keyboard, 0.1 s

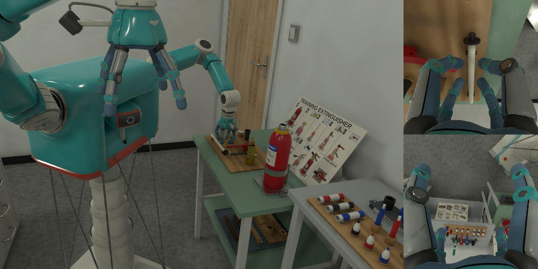R -91 145 454, 0 100 0, 39 0 92, 126, tips 0 -73 123, 72 0 123, 0 72 123, -72 0 123. L 132 605 1261, -4 99 12, -47 9 -88, 32, tips 0 23 123, 23 0 123, 0 -22 123, -22 0 123. Base. Camera 683, 2 42 91, 100 -4 0

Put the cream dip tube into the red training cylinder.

L> a1 f8 w1
